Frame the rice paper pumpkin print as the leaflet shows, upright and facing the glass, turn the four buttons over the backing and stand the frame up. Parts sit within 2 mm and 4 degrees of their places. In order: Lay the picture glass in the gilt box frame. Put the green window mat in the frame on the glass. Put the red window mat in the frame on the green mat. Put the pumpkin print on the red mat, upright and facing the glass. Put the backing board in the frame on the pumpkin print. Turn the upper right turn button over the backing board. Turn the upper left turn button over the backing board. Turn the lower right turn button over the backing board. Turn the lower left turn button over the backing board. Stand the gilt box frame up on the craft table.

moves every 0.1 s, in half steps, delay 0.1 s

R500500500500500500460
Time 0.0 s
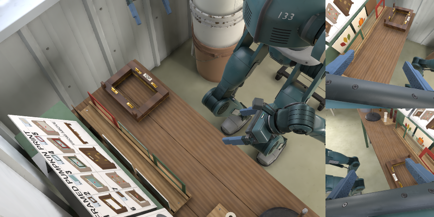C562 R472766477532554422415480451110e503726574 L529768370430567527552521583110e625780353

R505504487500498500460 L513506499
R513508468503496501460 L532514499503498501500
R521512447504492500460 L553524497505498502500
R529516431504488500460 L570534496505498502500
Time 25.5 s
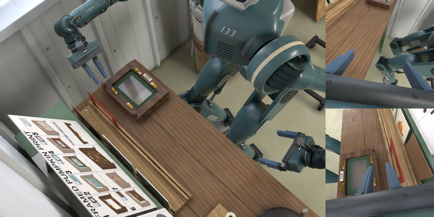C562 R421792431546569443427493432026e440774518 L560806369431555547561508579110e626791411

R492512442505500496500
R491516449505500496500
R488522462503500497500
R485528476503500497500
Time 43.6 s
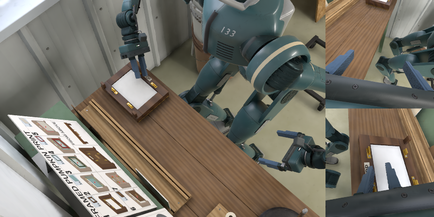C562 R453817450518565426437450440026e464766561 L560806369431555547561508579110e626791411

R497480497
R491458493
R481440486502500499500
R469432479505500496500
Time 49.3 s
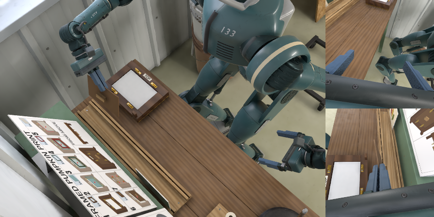C562 R429790426537569438440467427002e443775526 L560806369431555547561508579110e626791411

R566510572477484518500
R562514569477486517500
R557526560480490513500
R546540552485492511500
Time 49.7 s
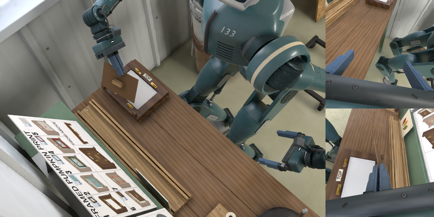C562 R442792439536563431453449428002e452775543 L560806369431555547561508579110e626791411

R534540538490494507500
R522532525493496505500
R512518512
hold
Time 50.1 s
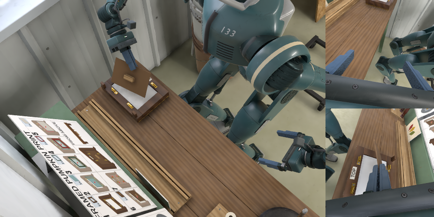C562 R450800448535559428459440431002e461771556 L560806369431555547561508579110e626791411

hold
hold
R500512500
R500524500498500501500
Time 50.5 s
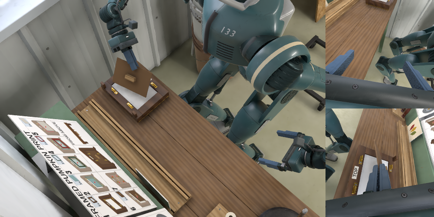C562 R450801448535559428460440431002e461771556 L560806369431555547561508579110e626791411

R500526500
R500520500
R498514496500502500500
R499508492500508500500
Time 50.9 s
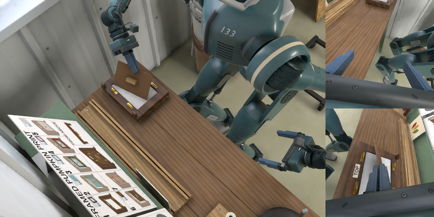C562 R450806448535559427460439432002e462772556 L560806369431555547561508579110e626791411

R498504486500518500500
R495502478500528500500
R493502475502530499500
R492500475501528497500
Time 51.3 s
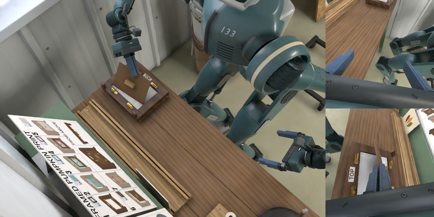C562 R449806444523559423450439439002e463772557 L560806369431555547561508579110e626791411

R492500482499518498500
R493500488500508500500
R494500492500504500500
R496500495500502500524
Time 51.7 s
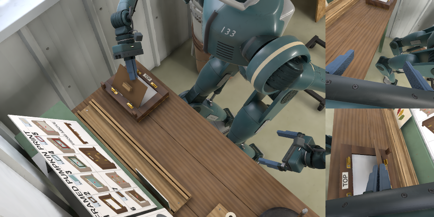C562 R448806440514559421442439445002e462773556 L560806369431555547561508579110e626791411

hold
hold
hold
hold
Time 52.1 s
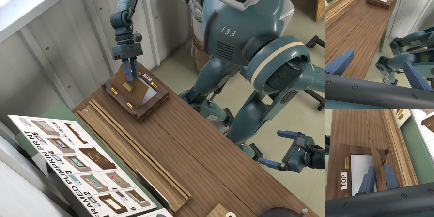C562 R447806440514559421442439445026e462774555 L560806369431555547561508579110e626791411

hold
R500502500
R507512506
R511524510
R514530513
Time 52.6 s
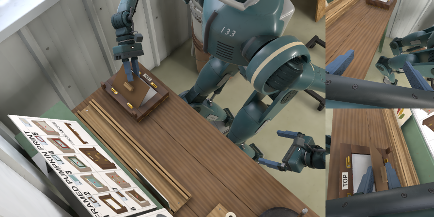C562 R448808441514559420443439445026e463774556 L560806369431555547561508579110e626791411

R514532513
R514534512
R510534509
R511522510504500494500
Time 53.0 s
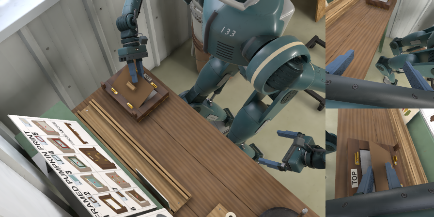C562 R451816444514559420443439445026e466773558 L560806369431555547561508579110e626791411

R515510515510500489500
R515502515510500489500
R512500512509500490500
R511500510508500492500
